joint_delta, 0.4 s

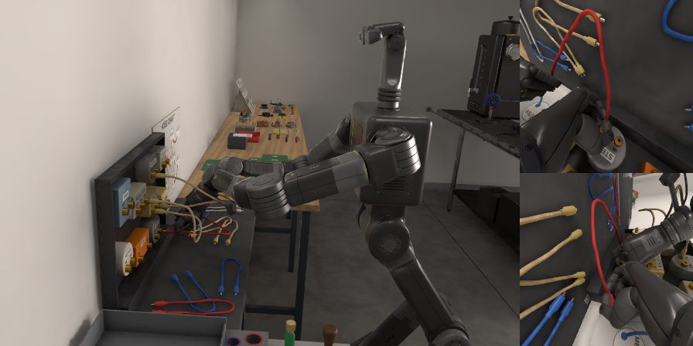R joints 34 30 -34 87 63 -47 -85, 591 -150 894, 72 -1 -69, 1 100 0, 0, tips 17 37 106, 20 55 108, 7 45 63, -11 43 56, -22 42 51. L joints 70 10 -87 71 40 -63 -49, 608 17 898, 72 45 -53, 0 76 65, 0, tips 18 -37 106, 20 -56 108, 7 -45 63, -10 -43 56, -22 -42 51. Torso joints 352. Base. Camera 326 1339 1513, 2 -96 -29, -100 -3 4

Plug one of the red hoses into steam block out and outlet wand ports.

R501500500499501500499500t501506497i500493496m500500500r500500500l501499501 L501493502476506511486500t500494497i501507496m500500501r500500500l501500501 B500500500
